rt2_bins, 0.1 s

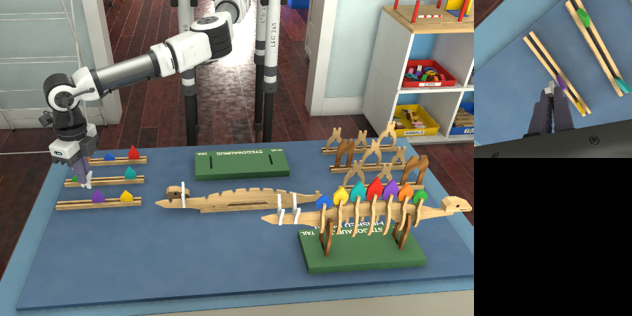R 760 -396 112, 0 0 -100, -93 38 0, 5. Base. Camera 1569 -99 739, -81 7 -59, 8 100 1

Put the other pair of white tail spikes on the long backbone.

0 129 137 129 128 128 114 255 128 128 128
